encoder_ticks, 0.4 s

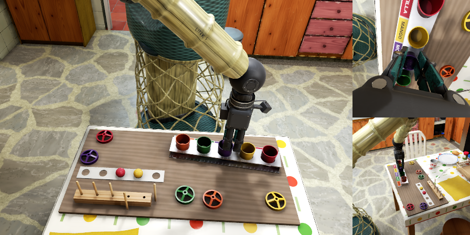R joints 125 25 39 118 -72 -48 11, 633 -87 788, 1 0 -100, 87 -49 1, 27. Torso joints 531. Camera 1096 -445 1401, -68 26 -68, 35 94 2
3473,2328,2490,3387,1233,1505,2170,27,531

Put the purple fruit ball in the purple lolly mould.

3472,2328,2490,3386,1233,1505,2170,51,531
